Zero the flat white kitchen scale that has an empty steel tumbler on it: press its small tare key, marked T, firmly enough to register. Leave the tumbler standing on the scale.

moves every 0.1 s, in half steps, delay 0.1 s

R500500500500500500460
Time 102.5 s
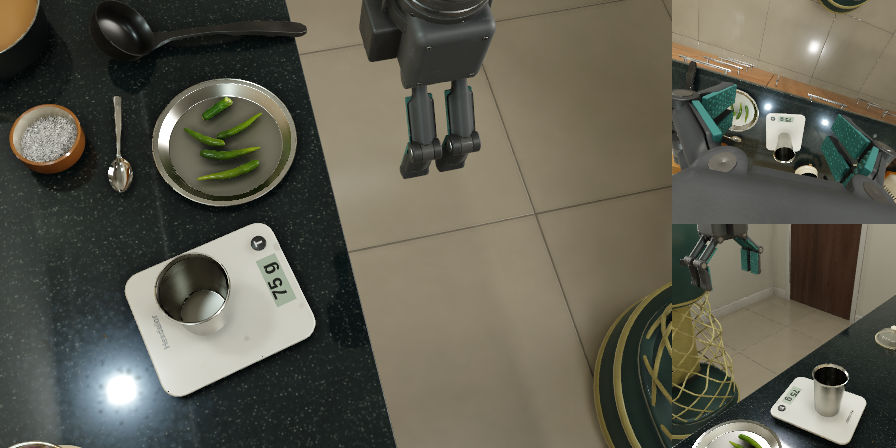C568 R525631331500600500522500402112e637536351

R490500497500500503460
R475504496497500507460
R455514493497498512460
R439526490496498518460
R429544487495498523460
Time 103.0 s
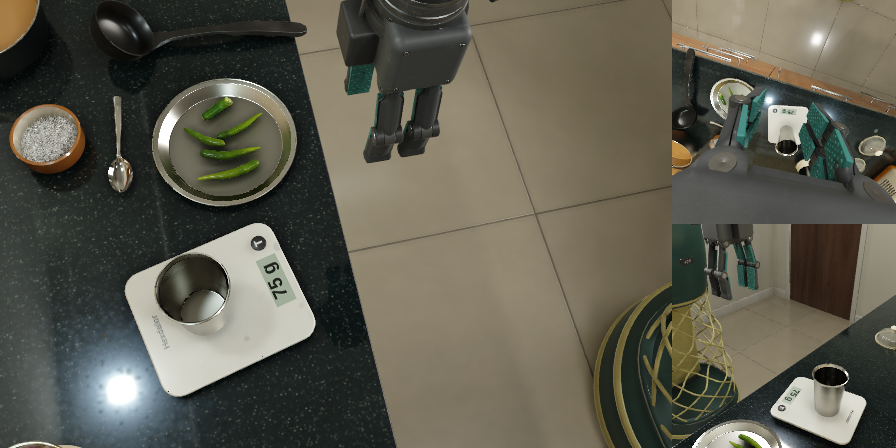C568 R518633330494600498523500403046e635538351

R424564486494496526466
R424578486494496529500
R430588488492496530500
R443588489492496530500
R457576491493498527500
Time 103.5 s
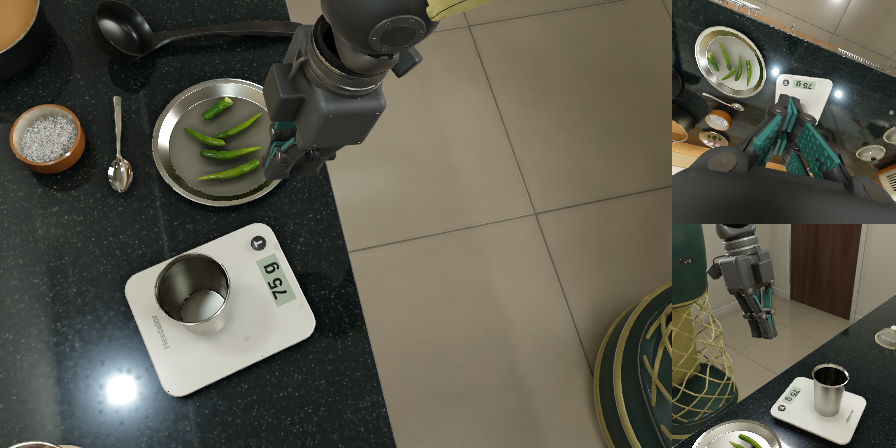C568 R498652327471595492526500403000e624547352

R468562493493498522500
R477552495496498518500
R483540497498498514500
R490530497497498510500
R496516498497500507500
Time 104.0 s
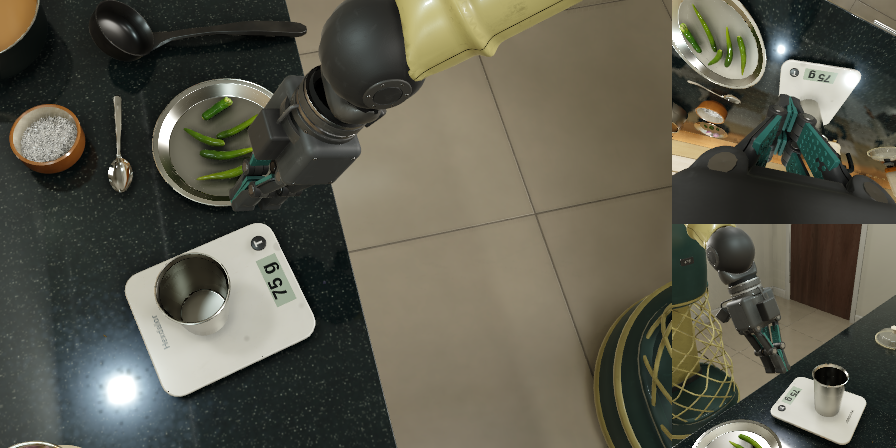C568 R491667326457589488528500404000e617554353

hold
hold
R499498498
hold
R499502498
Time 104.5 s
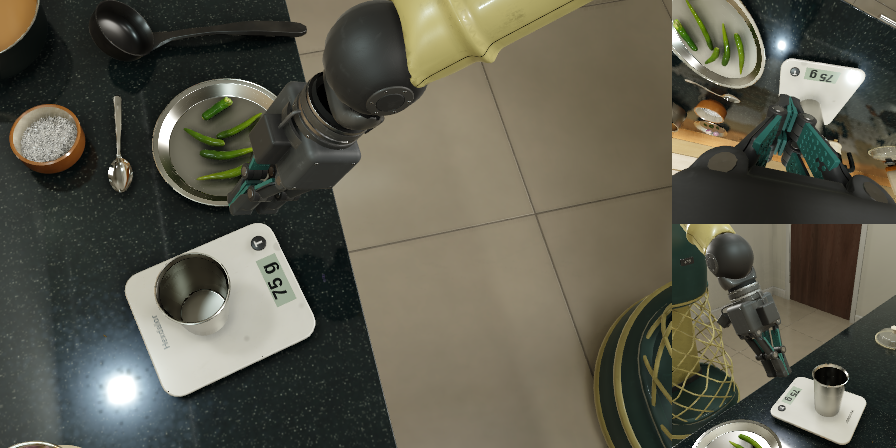C568 R490669326455588487528500404000e617555354

R498510497
R493520493
R486534490
R485546489
R486550490
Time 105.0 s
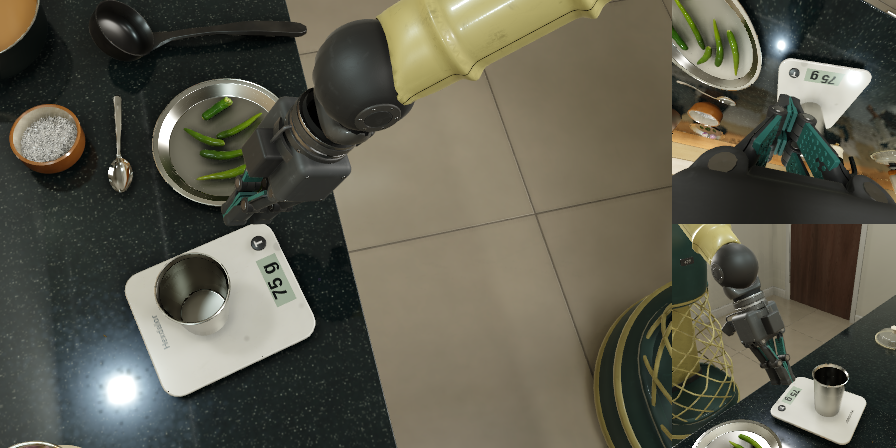C568 R488674324455588487528500404000e614558353

R490548493
R494540495
R498536497
R499528498
R502522499
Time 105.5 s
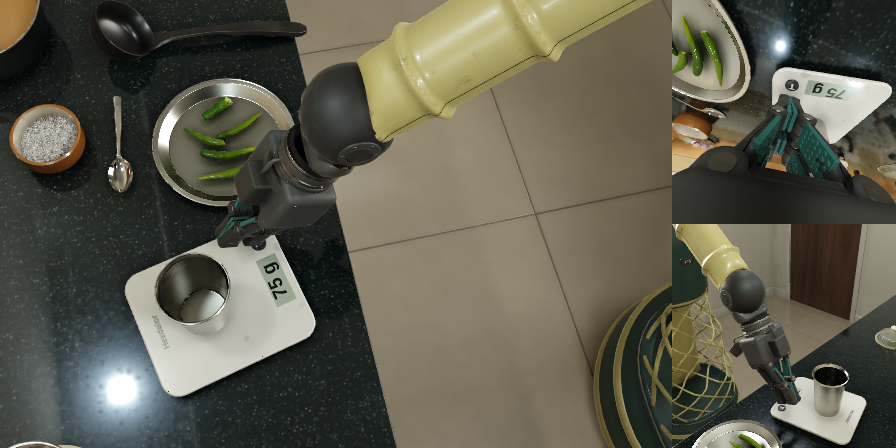C568 R486686323455588487528500404000e608566351

R502518499
R502516499
R500514500
R500510500
hold
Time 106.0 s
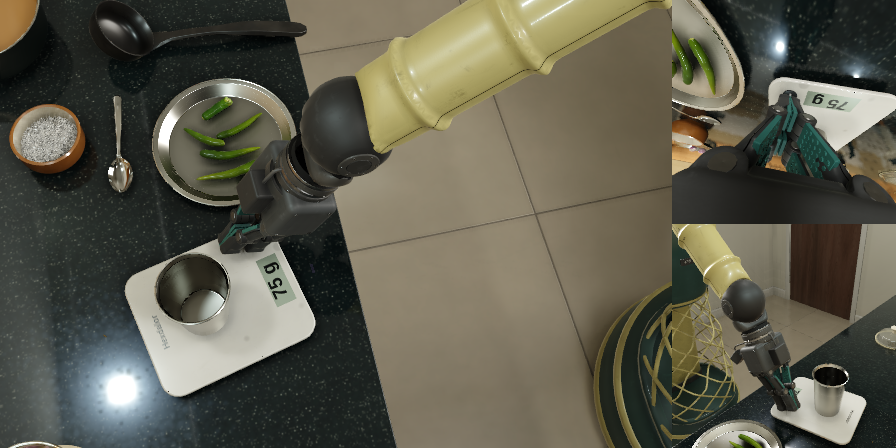C568 R486690323455588487528500404000e607568351

R500508500
hold
hold
R503498500
R504484502
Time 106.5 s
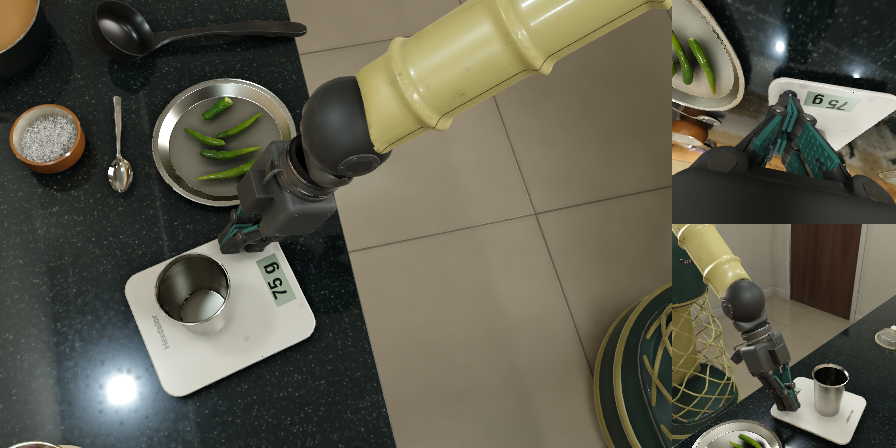C568 R486690323455588487528500404000e607568351

R512464503
R521446505500500500540
R530432508500500500540
R540424511502500499540
R548424512502500499540
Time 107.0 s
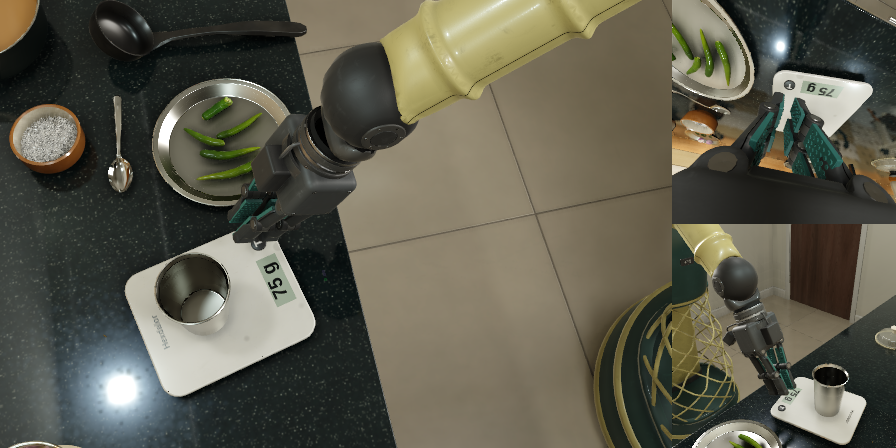C568 R491677324454588487528500404025e613560352

R551426513500500500540
R548436512500500500540
R541448513500500497540
R530464508500500497524
R521476505
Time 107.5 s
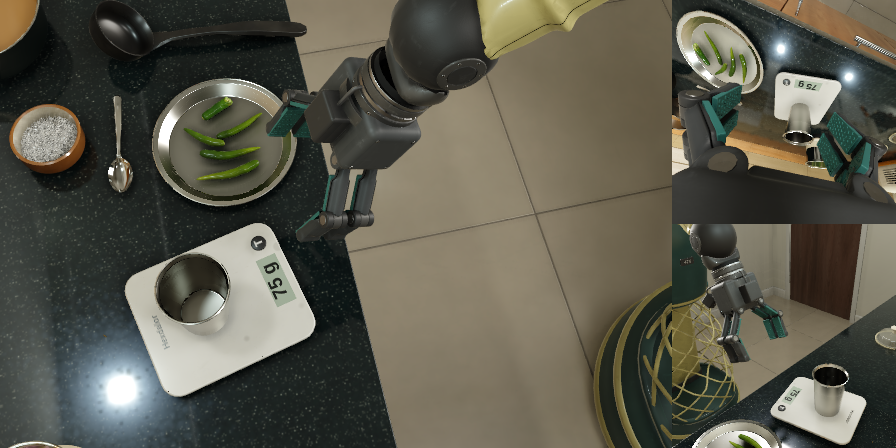C568 R503660328455588487528500404108e627545355

R511490502
R503496500
hold
hold
hold
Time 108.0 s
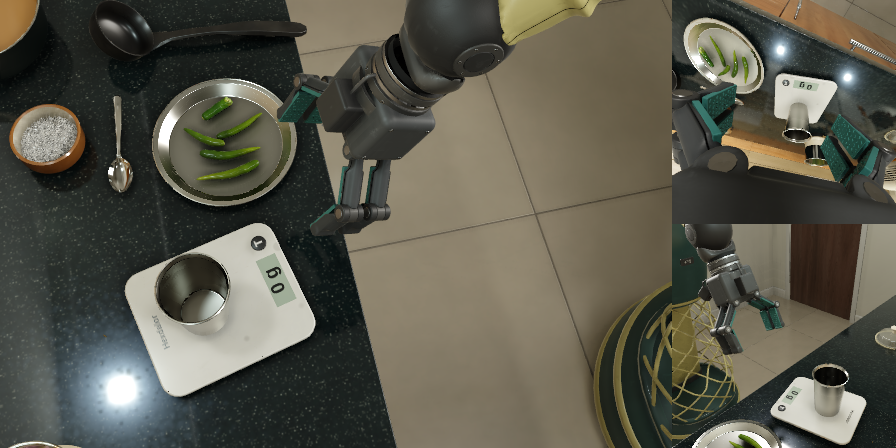C568 R505659328455588487528500404112e630542356

hold
hold
hold
hold
hold
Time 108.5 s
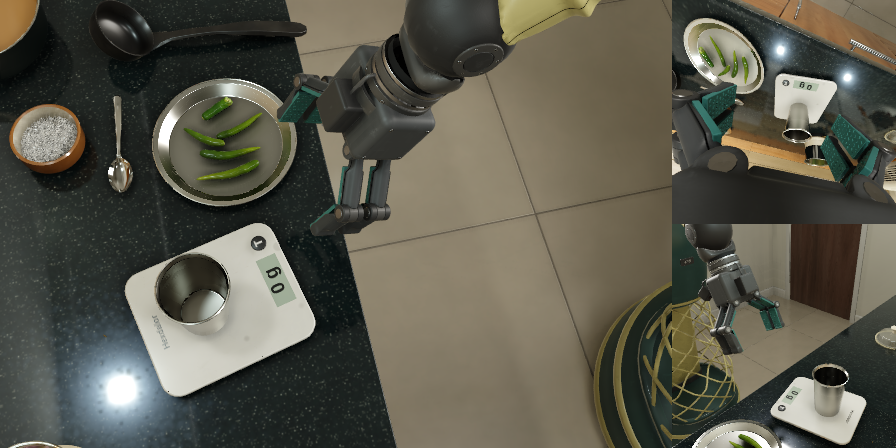C568 R505659328455588487528500404112e630542356

hold
hold
hold
hold
hold
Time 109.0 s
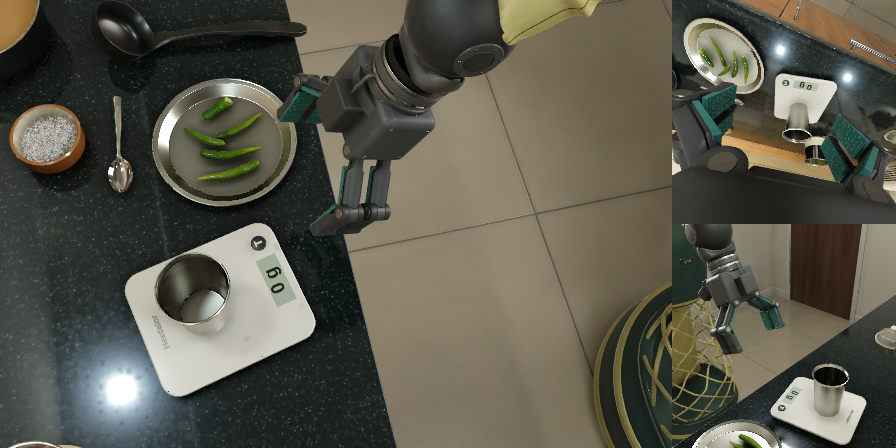C568 R505658328455588487528500404112e630542356

hold
hold
hold
hold
hold
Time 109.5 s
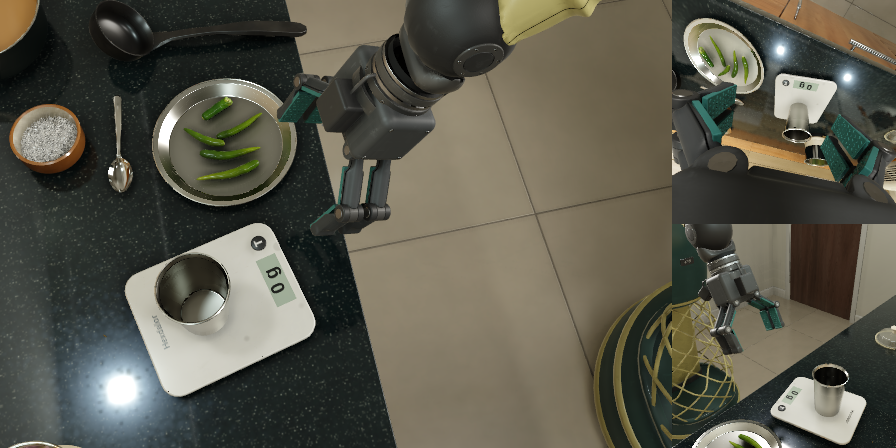C568 R505658328455588487528500404112e630542356

done
